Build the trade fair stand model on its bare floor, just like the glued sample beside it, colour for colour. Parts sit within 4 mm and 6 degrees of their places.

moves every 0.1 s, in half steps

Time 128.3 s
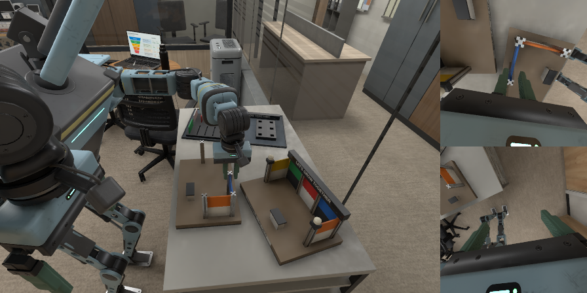C539 R455580287501600500492500400110e403561244 L510639374499600500400499492022e474587443

L486470585499504502500e497488587
L484484600499504502500e490494602
L483490602500504500500
L482500604502504501500
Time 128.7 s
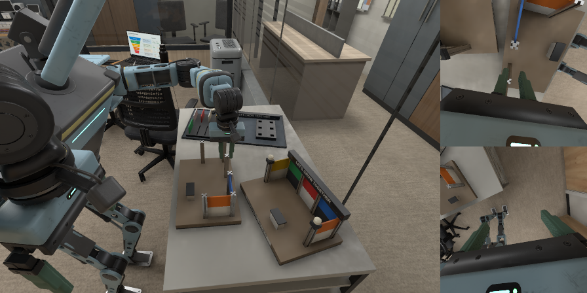C539 R455580287501600500492500400110e403561244 L507635397500600499400500496023e472585463

L482500604502506501500
L484506605
L485506603500504500500e461502588
L483508602500506500500e454500584
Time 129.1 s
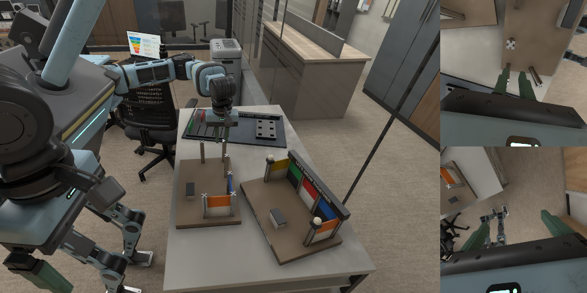C539 R455580287501600500492500400110e403561244 L504635416500600500400500499023e465586483

L482510604e449504581
L485512603501504503500e447504576
L482518604501506503500
L484510600
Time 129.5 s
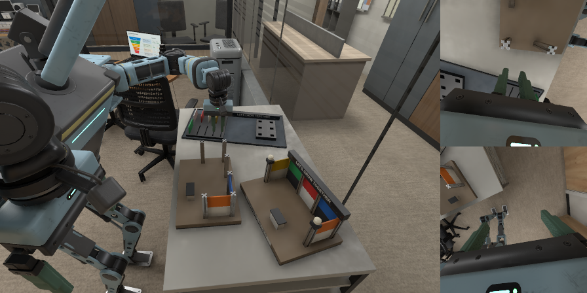C539 R455580287501600500491500400110e403561244 L500638439499600500400499503023e453588500

L483512602500504500500
L483518602502506501500
L485518603
L484520600500504500500
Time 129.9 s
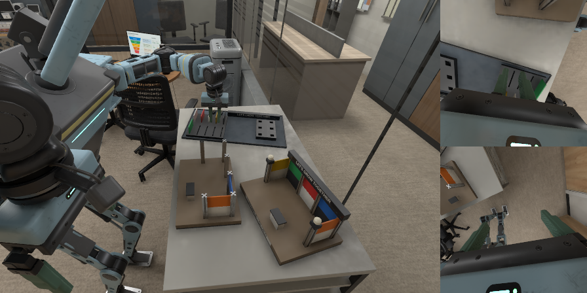C539 R455580287501600500492500400110e403561244 L496642464499600500400499506023e439589513

L484520600500504500500e436496541
L484520600500504500500
L486520601501504498500
L484526600501504498500
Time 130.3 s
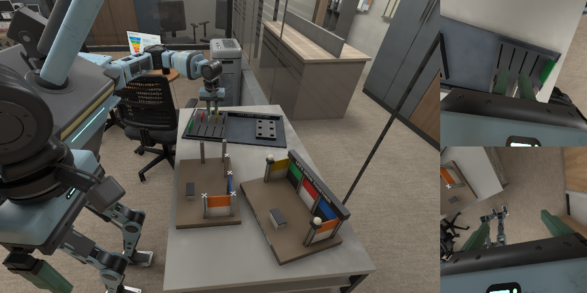C539 R455580287501600500492500400110e403561244 L493646485499600500400499510023e426589521

L484526600500506500500
L486528597
L487528591502504501500
L488528574
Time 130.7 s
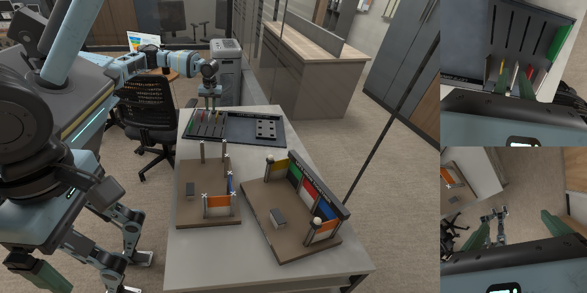C539 R455580287501600500492500400110e403561244 L490652506498600500401498513023e416590524

L491526558501502498500
L494522536
L497518521
L499512509
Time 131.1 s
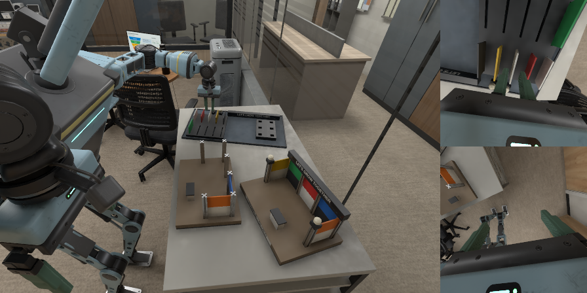C539 R455580287501600500492500400110e403561244 L489657512499600500401499514023e413590525

hold
L500500500
hold
L500502500
L500516500
L500530500
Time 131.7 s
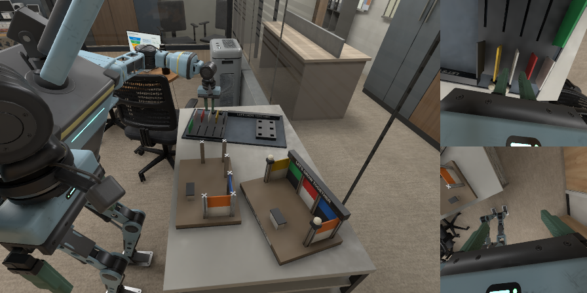C539 R455580287501600500492500400110e403561244 L489658513499600500401499514023e413590525

L500532500
L500526500
L500514500
L499506502
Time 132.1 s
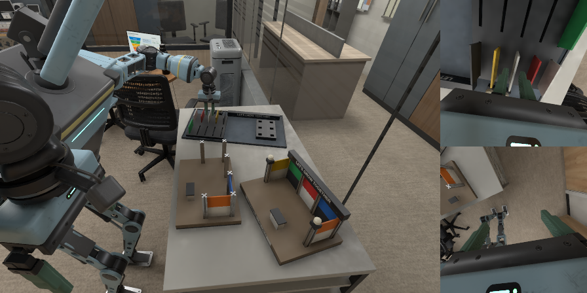C539 R455580287501600500492500400110e403561244 L489664513499600500401499514023e414591525

hold
L500500500500500500477
hold
hold
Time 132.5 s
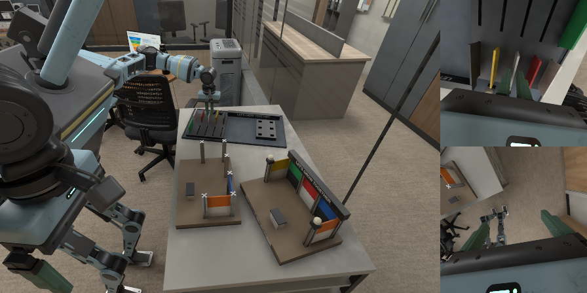C539 R455580287501600500492500400110e403561244 L488664513499600500401499514006e414591525

hold
hold
hold
hold
L500484500
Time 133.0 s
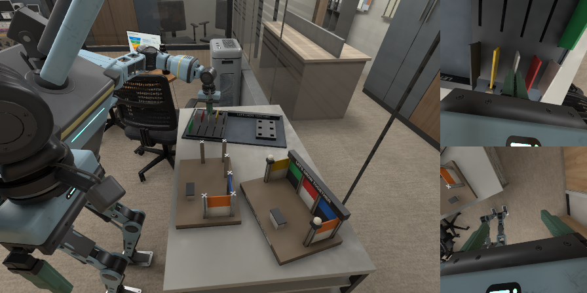C539 R455580287501600500492500400110e403561244 L488664513499600500401499514003e414591525

L501466498
L503448483
L506438464
L508434440499498502500
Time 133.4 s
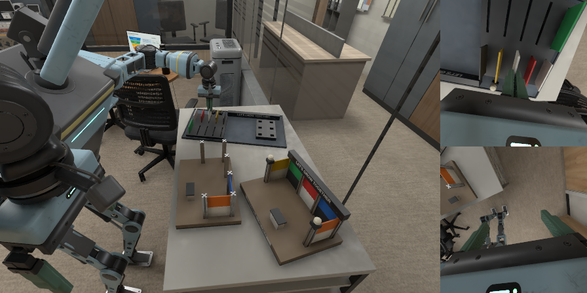C539 R455580287501600500492500400110e403561244 L489654509500600500401500514003e414590525

L513440421499496502500e530488493
L515448409500494500500
L517454405500494500500
L517462403499496502500
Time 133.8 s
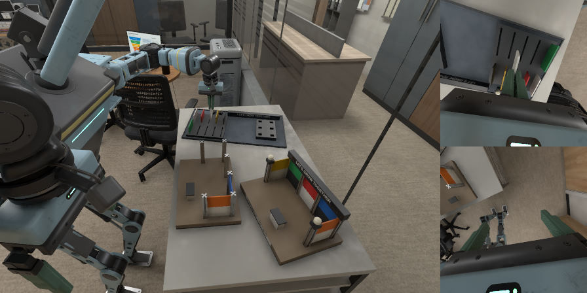C539 R455580287501600500492500400110e403561244 L492642491499600500400499510003e422588522

L518464401499496502500
L516466400500494500500
L517468398500494500500
L517472398500494500500e564490459
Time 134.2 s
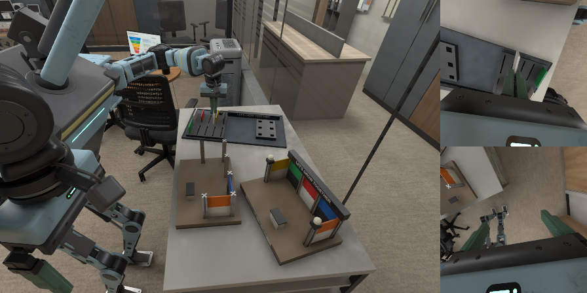C539 R455580287501600500492500400110e403561244 L496635472499600500400499506003e435587516

L517474398500494500500e566484453
L517476398499496502500
L520476397499496502500
L520480397498494499500
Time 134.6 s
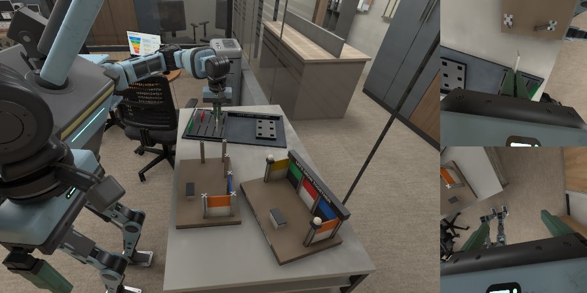C539 R455580287501600500492500400110e403561244 L500629447498600500400498502003e449585504

L518482396498494499500
L516482395500494500500e555482428
L518484396500494500500
L518488396499494497500
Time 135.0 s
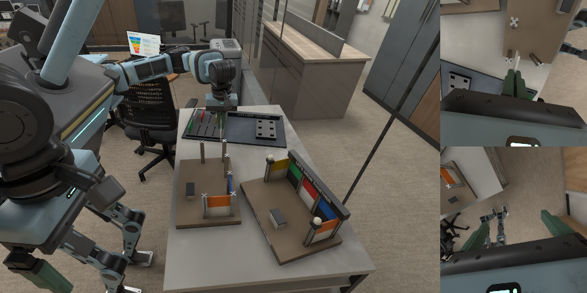C539 R455580287501600500492500400110e403561244 L503626427499600500400499498003e462582488

L518492396498494499500
L519496399
L518502404500496500500e531492414
L515510418
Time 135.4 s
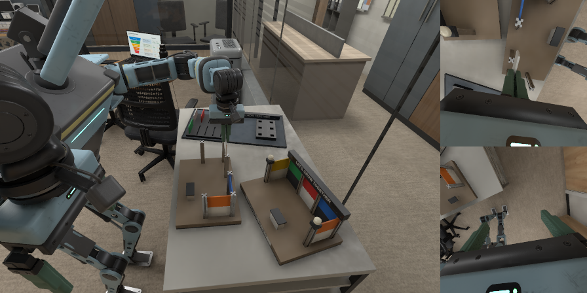C539 R455580287501600500492500400110e403561244 L508625402499600500400499494003e470581469

L512514437499496497500
L507520462
L504520481
L502514492
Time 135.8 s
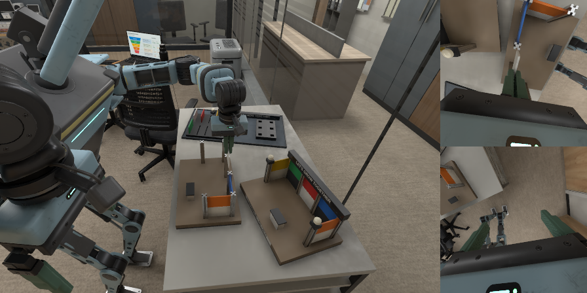C539 R455580287501600500492500400110e403561244 L509629393500600500400500492003e472582461

hold
hold
hold
L501504503499500502500
L502510501
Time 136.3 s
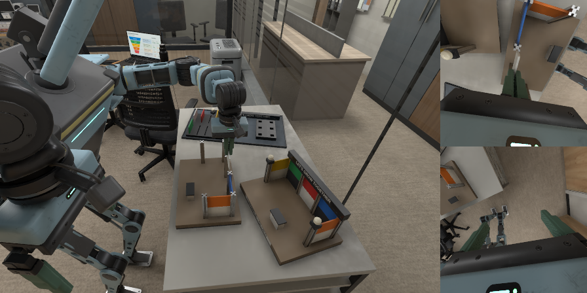C539 R455580287501600500492500400110e403561244 L509630392499600499400499492003e473583461

L502512501
L500510500
L500508500
L500508500
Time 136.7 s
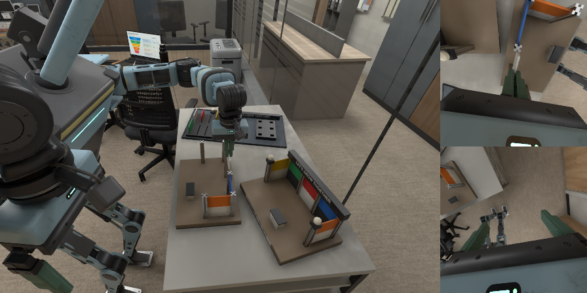C539 R455580287501600500492500400110e403561244 L509632393499600499400499492003e473584461

L500510500
L500510500
hold
hold
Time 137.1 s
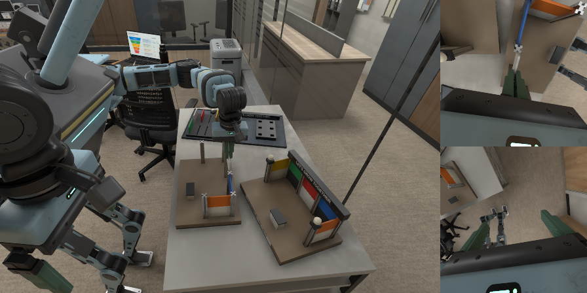C539 R455580287501600500492500400110e403561244 L509634393499600499400499492003e473585461

hold
L500516500
L500534500
L500550500
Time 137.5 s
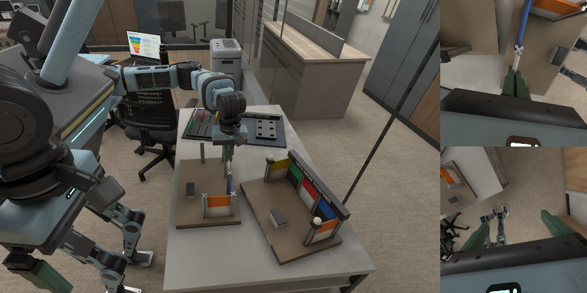C539 R455580287501600500492500400110e403561244 L509638393499600499400499492003e473587461

L500558500e500522500
L500562500
L500560500
L500560500
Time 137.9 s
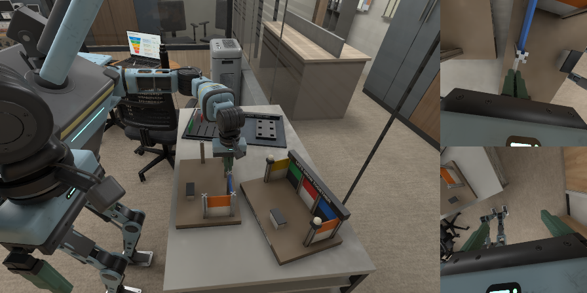C539 R455580287501600500492500400110e403561244 L509651393499600499400499492003e472593461

L499556502
L500544500
L500530500
L500516500
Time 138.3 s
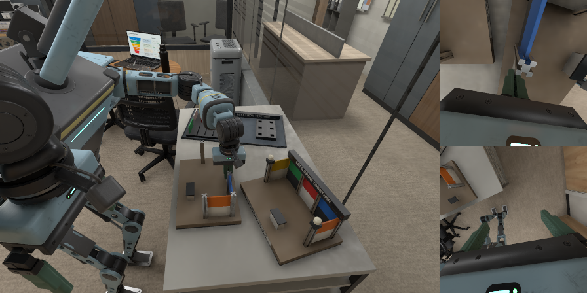C539 R455580287501600500492500400110e403561244 L509660393499600499400499492003e472598461

hold
hold
hold
L500504500499498502517
hold
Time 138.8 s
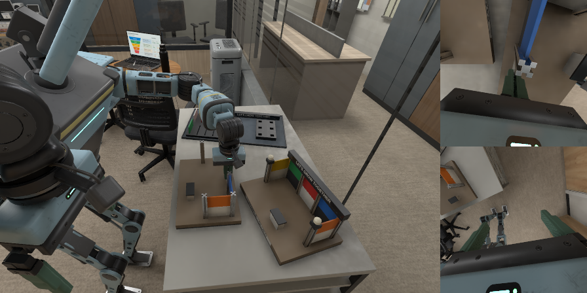C539 R455580287501600500492500400110e403561244 L509660393499600499400499492003e472598461

L499504502500500500500
hold
L500490500
L501474498
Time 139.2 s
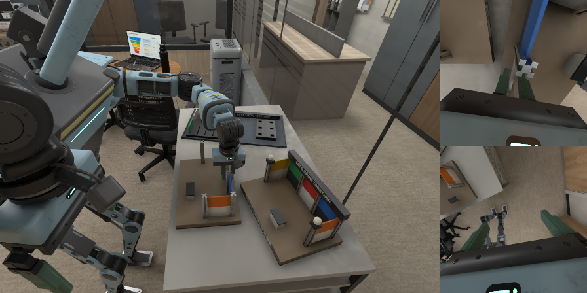C539 R455580287501600500492500400110e403561244 L509660393499600499400499492020e472598461

L500452500
L500430500e503460507
L499416506500500500503e502452508
L494416517e498456520
